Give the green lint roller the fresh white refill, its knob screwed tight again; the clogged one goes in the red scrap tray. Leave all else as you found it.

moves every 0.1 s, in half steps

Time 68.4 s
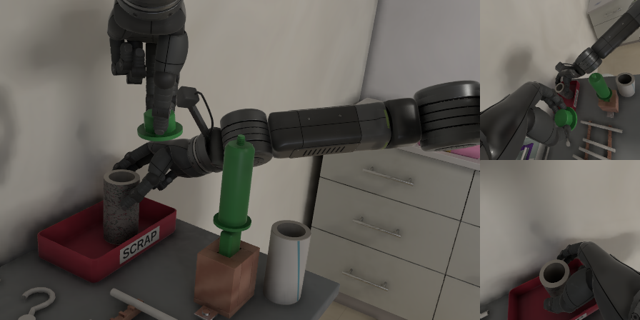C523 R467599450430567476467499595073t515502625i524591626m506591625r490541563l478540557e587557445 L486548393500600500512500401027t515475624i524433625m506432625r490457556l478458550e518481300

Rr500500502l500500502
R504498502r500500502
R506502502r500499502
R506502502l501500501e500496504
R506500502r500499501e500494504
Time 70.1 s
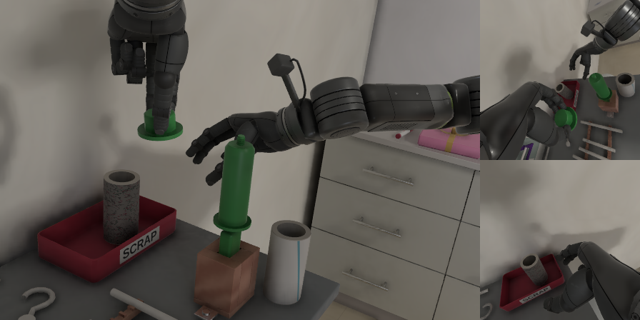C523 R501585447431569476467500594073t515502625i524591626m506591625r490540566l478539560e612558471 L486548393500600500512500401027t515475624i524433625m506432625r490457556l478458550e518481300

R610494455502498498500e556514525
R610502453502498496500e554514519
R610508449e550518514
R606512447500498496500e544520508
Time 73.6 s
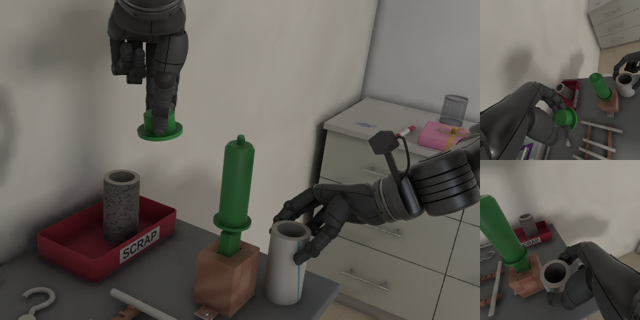C523 R531600421435572476465500594051t515512625i524578626m506578626r490540566l479539560e622571467 L486548393500600500512500401027t514475624i524433625m506432625r490457556l478458550e518481300

Rt500503500i500499500m500498500
Rt500509499i500498499m500495499r500500498l500500498
Rt500514498i500496499m500493498r500500497
Ri500495499r500500497l500500497
R502494500i499494500m500493499r500500497
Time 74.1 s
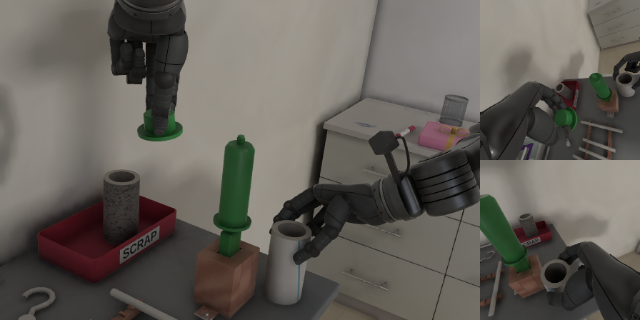C523 R531600421435572476465500594049t515514624i524577625m506577625r490540564l479539558e622571467 L486548393500600500512500401027t514475624i524433625m506432625r490457556l478458550e518481300

R502482500t501512499i499494499r500500497l501500498
R502466500r500500497l501501498 Lt502489498
R504444502r500500497l501501498
R504424502500498502500l500500498e482470516
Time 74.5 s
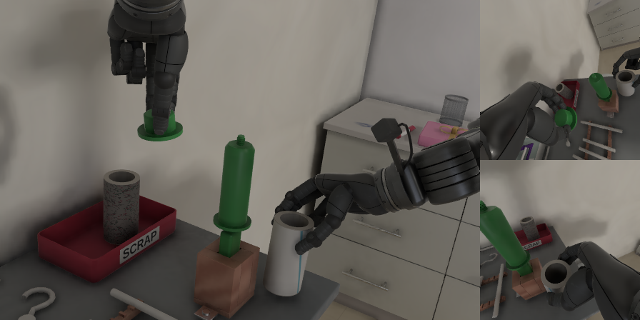C523 R531594421435572476465500594048t515513624i524577625m506577626r490540560l479540555e621570468 L486548393500600500512500401027t515475625i524433625m506432625r490457556l478458550e518481300

R508402504500494500500r500501497l500500498e480456522
R512392506500492500500e480450524
R512384506500492500500l500501498e478448520
R508382504e470444516
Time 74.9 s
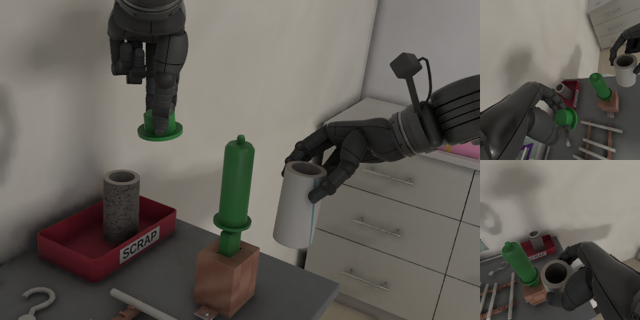C523 R532574421436572473461500592048t515513624i524577625m506577626r491541558l479540553e617560472 L486548393500600500512500401027t515475625i524433625m506432625r490457556l478458550e518481300

R502378502500496502500r499501499e464440510
R496382500500496500500e458438504
R484384496l500501499e450438494
R470388492r500501499e442436485
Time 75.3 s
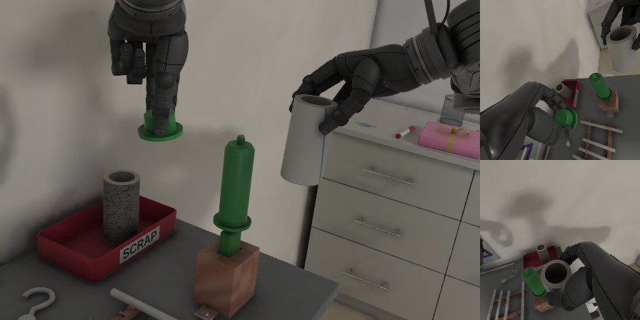C523 R531551421437572471459500591048t515513624i524577625m506577626r490542557l478541552e609548473 L486548393500600500512500401027t515475625i524433625m506432625r490457556l478458550e518481300

R452404486500500502500e440440475
R440426481
R430456479500502502500
R430478479e456464468
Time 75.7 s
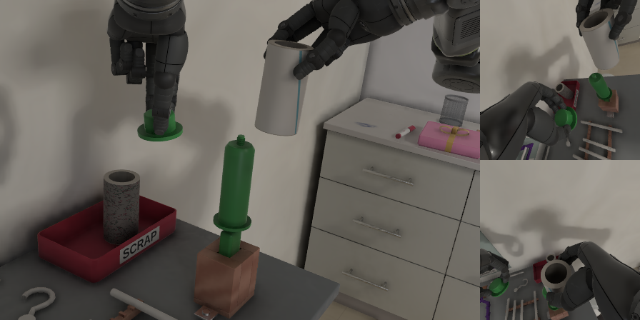C523 R519536418437572472459500591048t515513624i524577625m506577626r490542556l478542551e597538467 L486548393500600500512500401027t515475625i524433625m506432625r490457556l478458550e518481300

R444494483e470458480
R462496488500502502500e484458492
R482498496e492474496
hold
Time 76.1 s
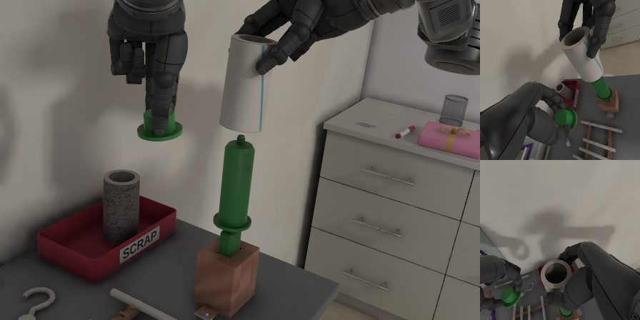C523 R510535415436572473460500592048t515513624i524577625m506577626r490542556l478542551e593531465 L486548393500600500512500401027t515475625i524433625m506432625r490457556l478458550e518481300

hold
hold
R504498500
hold
hold
R504498500
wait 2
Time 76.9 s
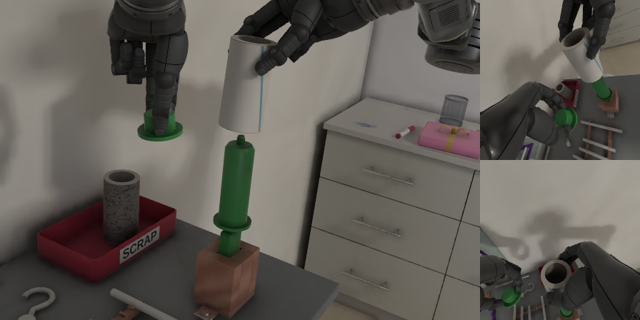C523 R510535415436572472460500592048t515513624i524577625m506577626r490542556l478542551e593531465 L486548393500600500512500401027t515475625i524433625m506432625r490457556l478458550e518481300

R504508500502500498500
R502522500502500494500
R500534500502500494500
R500538502500500494500
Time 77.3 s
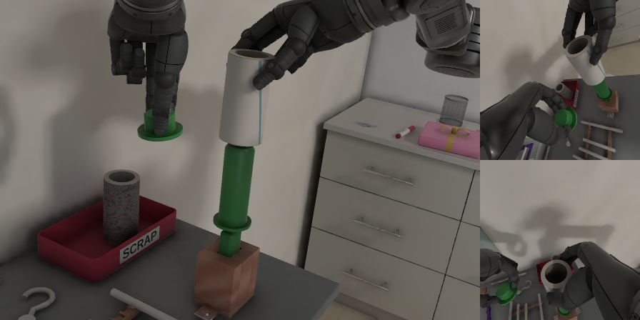C523 R510541415438574473460500592048t515513624i524577625m506577626r490542556l478542551e593532464 L486548393500600500512500401027t515475625i524433625m506432625r490457556l478458550e518481300

R502540502
R502542502
R504552500e510526502
R504560500e512528502 Lt500489498
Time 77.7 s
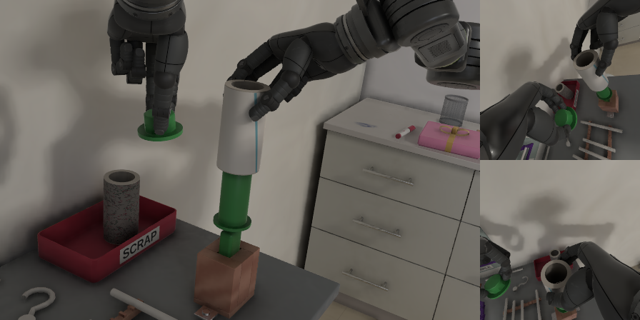C523 R510551415439575473461501592048t515513624i524577625m506577626r490542556l478542551e594538465 L486548393500600500512500401027t515475625i524433625m506432625r490457556l478458550e518481300

R504566500e514534502
R504568500e512538500
R502562500
R502550502
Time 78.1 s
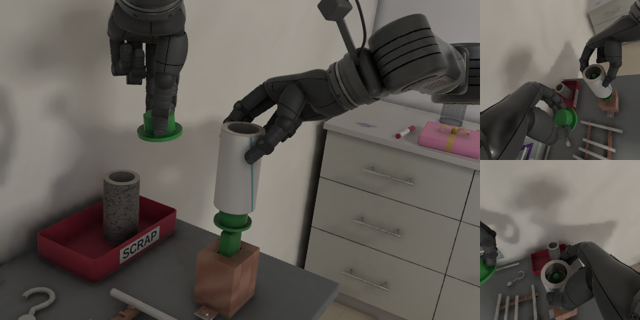C523 R510564415439575473460501592048t515513624i524577625m506577626r490542556l478542551e597545465 L486548393500600500512500401027t514474625i524433625m506432625r490457556l478458550e518481300

R504534500
R504524500
R504512500
R502502502
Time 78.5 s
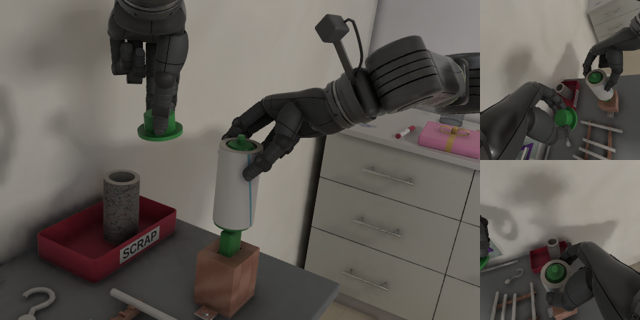C523 R510568415439575473460501592048t516513624i524576625m506577626r490542556l478542551e598548465 L486548393500600500512500401027t514474625i524433625m506432625r490457556l478458550e518481300

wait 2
Rt500506500i500498500m500497499
R504498502t499500500i500499500m500499500 L504498502
R506500502t500499500i500501500m500501500 L512498510500506502500
R508500504t500499500i500502500m500502500 L524498520500510502500
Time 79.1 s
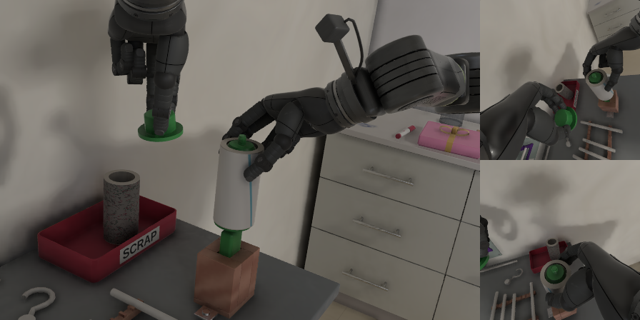C523 R510568415439575473460501592051t516511624i524577625m506577626r490542556l478542551e598548465 L487548394500600500511500401027t514474625i524433625m506432625r490457556l478458550e518481301

R518500508t500499500i500503500m500503500 L542496538500516500500
R528498512t500498500i500503500m500503500 L556494551500520500500
R544496518t499493500i500509500m500510500r500500503l501498502e528496526 L571492565500524500500
R554500523i500509500m500510500r500499504l501497503 L577492569500524500500
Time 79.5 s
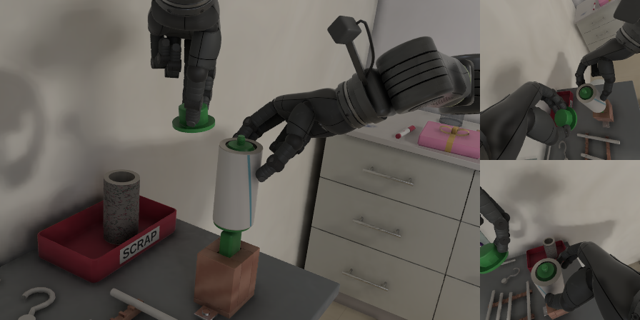C523 R515569418439575473460501592059t516508625i524582625m506582626r490542557l478541551e602549468 L496548403500600500498500400027t514474625i524433625m506432625r490457556l478458550e517480308

R556514525500500502500t499496500m500507500r500497504l501498506 L571502565500520500500
R552532524r500499505l500499505 L559514553500514500500
R548552520500500504500 L538522534
R544564518500498504500r500500504l500500502e558532519 L520524516500504500500
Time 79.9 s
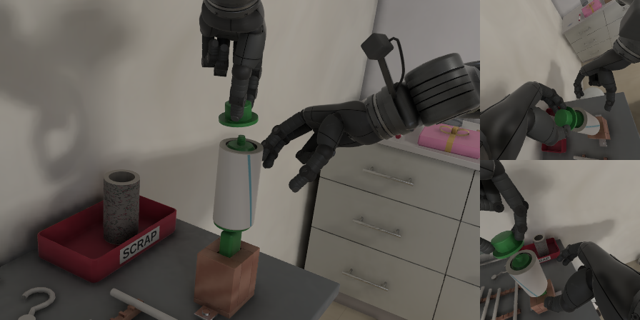C523 R525574422438574473461500592069t515504625i524588625m507589626r490541563l479539557e612553473 L508550414500600500487500401027t514474625i524433625m506432625r490457556l478458550e517479317

R536558514498498504500r500500502l500500502e550526516 L506514504
R524538510r500500502e534516512 L502504500
R514518504500500502500e518510504
R506504500r500500501
